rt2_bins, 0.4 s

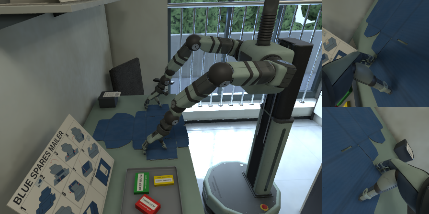R 604 -217 15, -8 0 -100, 100 -1 -8, 81, tips 13 -10 103, 18 89 104, 4 93 105, -11 90 102. L 603 217 16, -10 1 -100, -100 2 10, 81, tips 13 10 103, 18 -89 104, 3 -91 105, -11 -90 102. Base. Camera 599 1022 693, -3 -88 -48, -100 5 -2

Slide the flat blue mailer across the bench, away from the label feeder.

0 88 128 128 127 129 128 0 128 128 128 128 128 128 128 126 129 128 128 128 88 128 129 128 128 128 0 128 128 128 128 128 128 128 129 128 128 128 128 128 128 128
